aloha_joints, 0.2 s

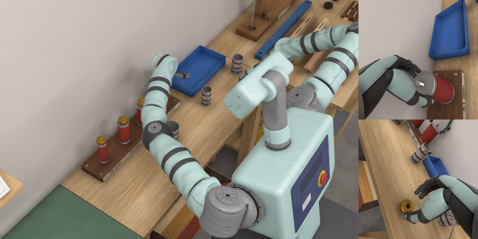R joints 79 126 -99 119 147 -26 -52, 388 -463 41, 0 0 -100, 86 50 0, 42, tips 13 12 105, 18 67 105, 3 66 105. L joints 107 5 -64 48 85 -70 41, 620 -200 119, 4 1 -100, -70 71 -2, 54, tips 13 -5 104, 18 -72 106, 3 -72 105. Torso joints 131. Base. Camera -168 884 1350, 38 -58 -72, -82 -57 3
[1.864, 0.089, -1.110, 0.834, 1.482, -1.228, 0.708, 0.67, 0.013, -0.005, 0.104, 0.018, -0.072, 0.106, 0.003, -0.072, 0.105, 1.373, 2.198, -1.731, 2.076, 2.570, -0.458, -0.909, 0.52, 0.013, 0.012, 0.105, 0.018, 0.067, 0.105, 0.003, 0.066, 0.105, 0.131, 0.000, 0.000, 0.000]

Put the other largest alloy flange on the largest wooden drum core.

[1.861, 0.090, -1.111, 0.839, 1.479, -1.226, 0.710, 0.70, 0.013, -0.004, 0.104, 0.018, -0.074, 0.106, 0.003, -0.073, 0.105, 1.373, 2.198, -1.731, 2.076, 2.570, -0.458, -0.909, 0.52, 0.013, 0.012, 0.105, 0.018, 0.067, 0.105, 0.003, 0.067, 0.105, 0.132, 0.000, 0.000, 0.000]
